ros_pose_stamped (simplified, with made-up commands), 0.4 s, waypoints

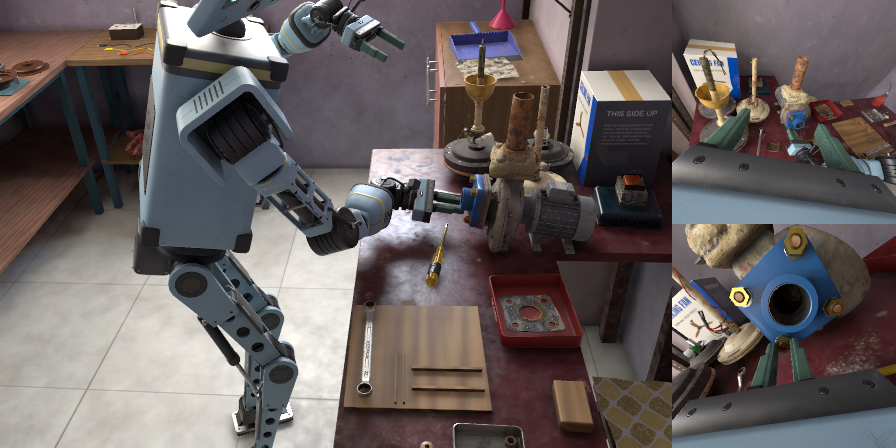R 595 -75 824, 91 -37 -16, -41 -85 -34, 18. L 491 167 1180, 64 -67 -39, -72 -69 0, 90. Base. Camera -50 -1456 1773, 18 82 -55, 97 -25 -6
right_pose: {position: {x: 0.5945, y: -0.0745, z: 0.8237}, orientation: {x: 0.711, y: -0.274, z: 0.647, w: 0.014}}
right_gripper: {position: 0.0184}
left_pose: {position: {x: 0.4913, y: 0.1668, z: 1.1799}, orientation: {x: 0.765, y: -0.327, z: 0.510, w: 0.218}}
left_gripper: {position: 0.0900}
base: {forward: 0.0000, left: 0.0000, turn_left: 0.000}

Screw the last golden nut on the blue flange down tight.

right_pose: {position: {x: 0.5944, y: -0.0756, z: 0.8254}, orientation: {x: 0.519, y: -0.557, z: 0.591, w: -0.267}}
right_gripper: {position: 0.0140}
left_pose: {position: {x: 0.4909, y: 0.1666, z: 1.1802}, orientation: {x: 0.765, y: -0.327, z: 0.509, w: 0.219}}
base: {forward: -0.0001, left: -0.0001, turn_left: 0.000}
